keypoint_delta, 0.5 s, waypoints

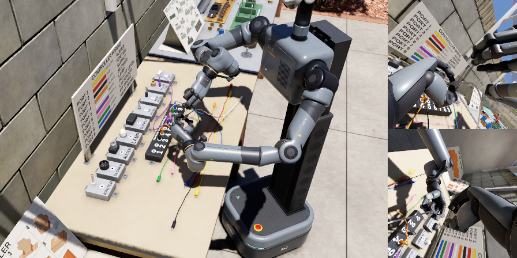R 8 1050 1343, -60 79 13, -22 0 -98, 25, tips 17 26 124, 25 68 124, 6 67 125, -13 40 67. L -8 1138 1353, 22 -3 98, 95 23 -20, 0, tips 17 -34 107, 25 -56 108, 6 -45 64, -14 -43 57. Base. Camera 1361, 2 66 75, 100 -3 0

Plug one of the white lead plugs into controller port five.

R501499499500501504499501496t500500500i500500500m500500500r500500500 L499500500505499500496497501t503490495i499509495m500500500r500500500 B500500500
